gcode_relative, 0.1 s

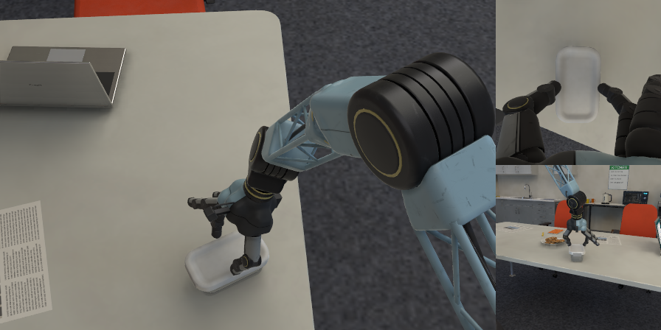R 766 -104 841, 16 33 -93, 93 -36 4, 69, tips 0 -45 177, 30 122 160, 0 48 181, -30 125 157. Camera 271 344 1962, 43 -44 -79, -74 -68 -2

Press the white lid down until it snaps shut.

G91 G1 X-7.1 Y1.3 Z20.1 A0.0 B0.0 C0.0 S70.2
M100 (thumb) 0.0 -2.5 -0.5
M100 (middle) 0.0 -0.8 -1.5
